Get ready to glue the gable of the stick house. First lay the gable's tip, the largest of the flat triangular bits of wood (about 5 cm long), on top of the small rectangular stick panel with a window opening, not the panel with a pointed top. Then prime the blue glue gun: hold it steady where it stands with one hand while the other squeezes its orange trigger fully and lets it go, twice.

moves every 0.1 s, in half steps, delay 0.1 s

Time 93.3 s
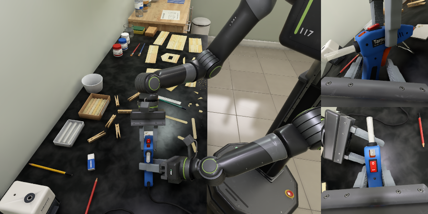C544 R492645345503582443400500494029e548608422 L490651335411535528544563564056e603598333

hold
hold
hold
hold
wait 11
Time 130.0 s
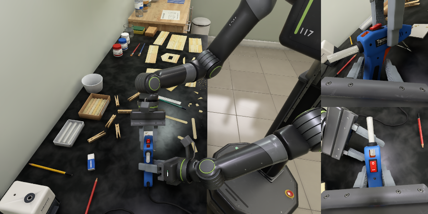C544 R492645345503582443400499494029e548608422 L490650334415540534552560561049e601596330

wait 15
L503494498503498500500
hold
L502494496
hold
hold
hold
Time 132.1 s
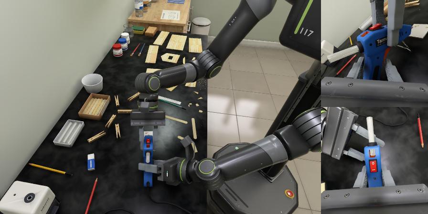C544 R492645345503582443400499494029e548608422 L490650334415540534553560561049e601596330

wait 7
L503494498502498499500
hold
hold
L503494498501496502522
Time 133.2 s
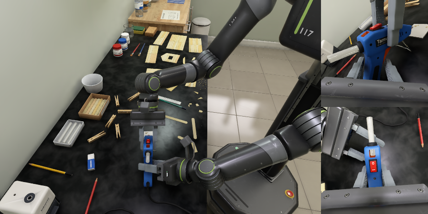C544 R492645345503582443400499495029e548608422 L490650334415541534553559561049e601596330

L504494499501494504500
L503496500500494507500
L504498502500492507500
L505498504503490508500
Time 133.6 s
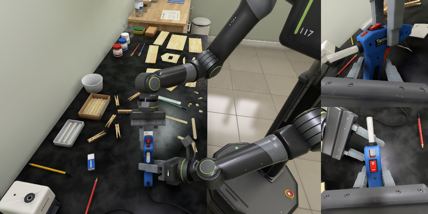C544 R492645345503582442400499494029e548608422 L490651334413538532550561561056e602597331

L504496505502492509500
L506498505500494507500
L507500502501496504500
L507500502501496504500
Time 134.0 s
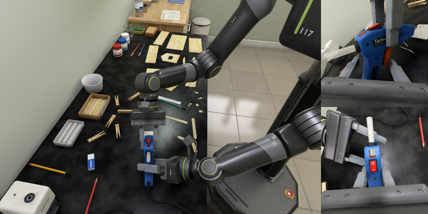C544 R492645346503582443400500494029e548608422 L490651335410533527543563564071e603598333

L507496500
L514490499500504503500
L524484492500512500500
L534480485500514500500
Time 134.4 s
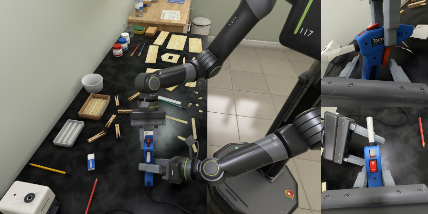C544 R492645346504582443400500494029e548608422 L492650334410532530544564563071e606600333

L537474480500512500500
L539474481500510500500
L537476483500510500500
L532482486500508500500
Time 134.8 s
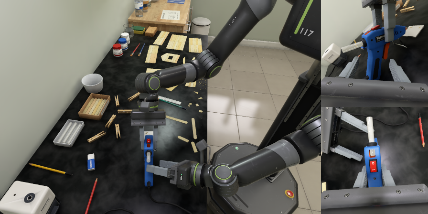C544 R492645346503582443400500494029e548608422 L498646330413533536549564559071e612605333

L523486491501506502500
L512492496
L506496498
hold
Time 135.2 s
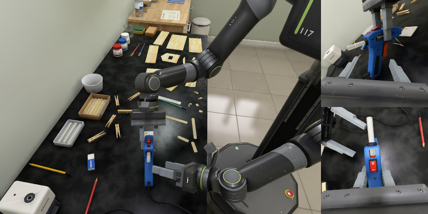C544 R492645345504582443400500494029e548608422 L502644328414532540550564558071e616607333

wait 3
L500498500
hold
L502498499
hold
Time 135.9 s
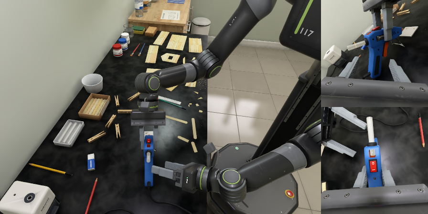C544 R492645345504582443400500494029e548608422 L502644328414532540550564558071e615607333

L503498500
hold
R503498500501500502532
hold
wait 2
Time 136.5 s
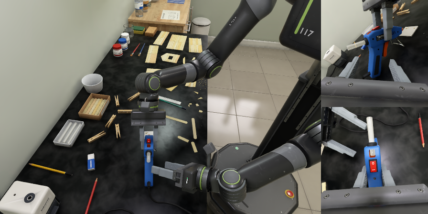C544 R492645346503582443400500494033e548608422 L502644328414532540550564558071e615607332

hold
hold
hold
hold
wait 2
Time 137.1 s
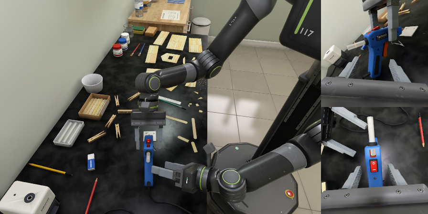C544 R492645346503582443400500494061e548608422 L502644328414532540550564558071e615607332

R502490503 L510494497
R502476513 L520488493500502500500
R501458529 L532482486500504500500
R501442542 L543474481500504500500
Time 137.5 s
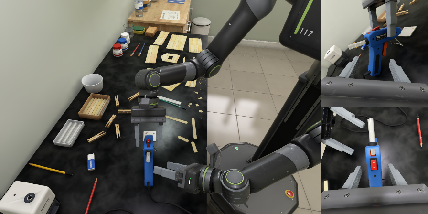C544 R492641348503582443400499494061e548608424 L504643327414532540551564557071e617608333

R499436546 L546472481499504498500
R499438543 L543474484500506500500
R501448534 L535480487500506500500
R501462524 L526486488
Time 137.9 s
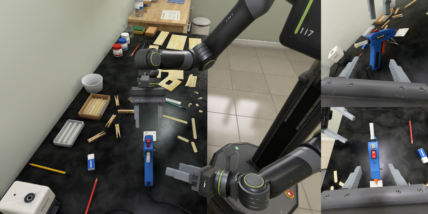C544 R492628357503582443400499494061e544606433 L513638323416533543554564555071e624612333

R502476513 L517490493
hold
R503496500
hold
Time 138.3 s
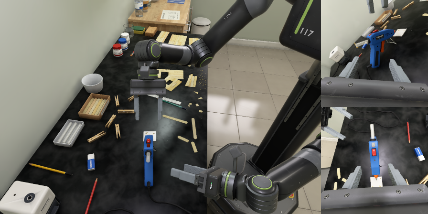C544 R492624360503582443400499494061e541604437 L516636322417533544554564555071e626613332

hold
hold
hold
hold
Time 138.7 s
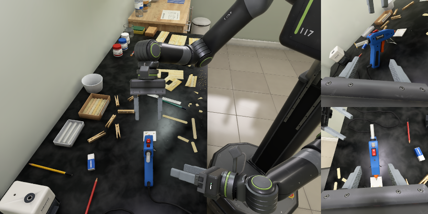C544 R491624360503582443400500494061e541604437 L516636322417533544554564555071e626613332

hold
hold
hold
hold
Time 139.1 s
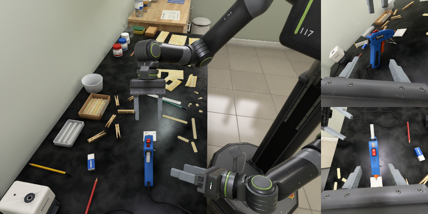C544 R491624360503582443400500494061e541604437 L516636322417533544554564555071e626613332

done
